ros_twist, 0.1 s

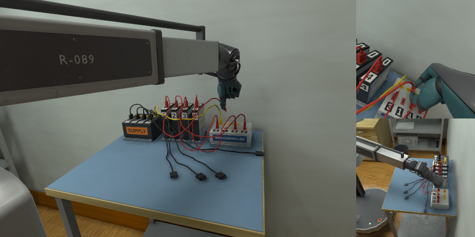R 812 -207 161, 8 12 -99, 99 -11 7, 0, tips 14 37 121, 16 62 122, 7 32 70, -8 29 64, -17 31 56. Base. Camera 3 -329 386, 88 35 -31, 34 -94 -9

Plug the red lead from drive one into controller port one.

twist: {linear: {x: 0.014, y: -0.007, z: -0.167}, angular: {x: 0.54, y: 0.08, z: 0.26}}
gripper: {position: 0.000}
thumb: {thumb_x: 0.000, thumb_y: 0.000, thumb_z: 0.000}
index: {index_x: 0.000, index_y: 0.000, index_z: 0.000}
middle: {middle_x: 0.000, middle_y: 0.000, middle_z: 0.000}
ring: {ring_x: 0.000, ring_y: 0.000, ring_z: 0.000}
little: {little_x: 0.000, little_y: 0.000, little_z: 0.000}
cmd_vel: {linear: {x: 0.000, y: 0.000}, angular: {z: 0.00}}
